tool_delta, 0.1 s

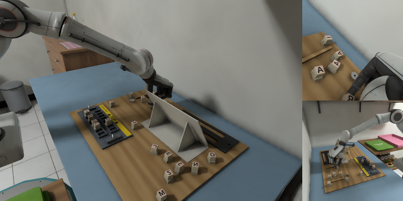R 24 469 792, 0 100 0, 62 0 78, 7, tips 21 45 177, 23 84 178, 9 62 105, -14 58 94, -30 56 84. Base. Camera 511, 0 49 87, 100 0 0

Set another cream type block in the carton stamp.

R500500489500500500493t501512496i501489496m500500495r500500497l501500496
